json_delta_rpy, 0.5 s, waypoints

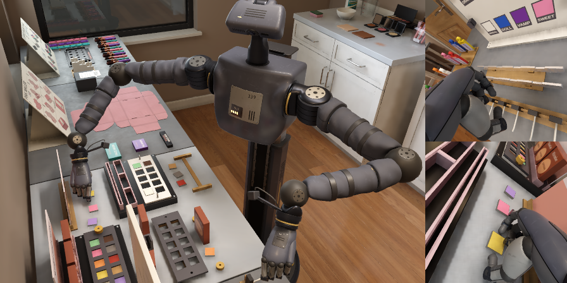R 493 -453 -4, 0 0 -100, 66 75 0, 25, tips 17 19 106, 16 74 107, 6 44 74, -10 40 66, -21 39 59. L 538 330 164, 0 0 -100, -99 -17 0, 10, tips 17 -29 106, 17 -65 108, 6 -44 74, -10 -40 66, -22 -39 59. Base. Camera 1162 559 1019, -69 -46 -56, -56 83 1

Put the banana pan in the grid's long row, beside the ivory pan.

{"right": {"position": {"x": 0.2, "y": -0.6, "z": -0.3}, "grip": 0.17, "thumb": {"thumb_x": 0.2, "thumb_y": 6.9, "thumb_z": -0.9}, "index": {"index_x": 0.3, "index_y": -5.9, "index_z": -0.6}, "middle": {"middle_x": 0.0, "middle_y": 0.0, "middle_z": -3.0}, "ring": {"ring_x": 0.0, "ring_y": 0.0, "ring_z": -3.0}, "little": {"little_x": 0.0, "little_y": 0.0, "little_z": -3.0}}, "left": {"position": {"x": -0.2, "y": -0.9, "z": 0.2}, "rotation": {"roll": -0.2, "pitch": 0.4, "yaw": -0.6}, "grip": 0.10, "thumb": {"thumb_x": -0.1, "thumb_y": 0.0, "thumb_z": 0.0}, "index": {"index_x": 0.8, "index_y": 0.1, "index_z": -0.1}, "middle": {"middle_x": 0.0, "middle_y": 0.7, "middle_z": -1.3}, "ring": {"ring_x": 0.0, "ring_y": 0.0, "ring_z": -0.1}, "little": {"little_x": 0.6, "little_y": -0.5, "little_z": -0.2}}}
